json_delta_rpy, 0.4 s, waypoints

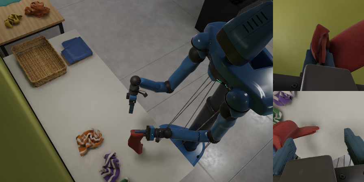R 535 -136 1094, 21 41 -89, -28 -85 -45, 94. L 552 61 1086, 97 -22 8, 21 68 -70, 9. Base. Camera 845 631 2554, -22 -51 -83, -95 29 8

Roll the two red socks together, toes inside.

{"right": {"position": {"x": 0.0, "y": -0.1, "z": 0.0}}, "left": {"position": {"x": -0.4, "y": -0.4, "z": 1.2}, "rotation": {"roll": 15.5, "pitch": -5.1, "yaw": -0.2}, "grip": 0.00}, "base": {"forward": -0.1, "left": -0.1, "turn_left": 0.0}}
